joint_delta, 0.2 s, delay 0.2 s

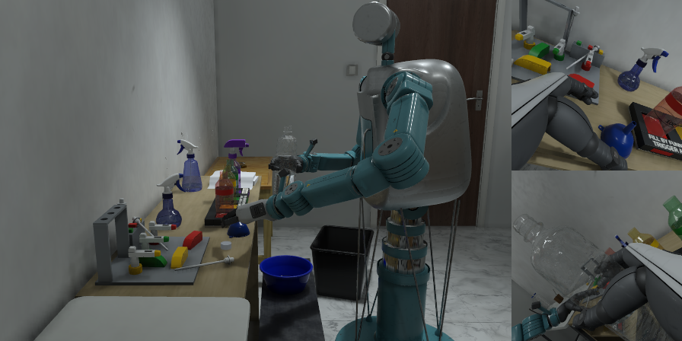R joints 4 27 -29 116 103 -21 9, 399 -8 926, -7 100 3, 100 7 6, 64, tips 14 7 126, 20 95 127, 4 77 126. L joints 36 65 -61 104 1 -9 139, 522 236 823, 27 -84 -48, -92 -38 13, 96, tips 15 10 124, 24 -104 125, 6 -104 125. Torso joints 268. Base. Camera 400 1464 1225, 7 -98 -21, -100 -7 -2

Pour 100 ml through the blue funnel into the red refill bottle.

R501502499501498502502485t503513501i500495501m501493499 L198312800568258339577500t500500500i500501500m500501500 B500500500
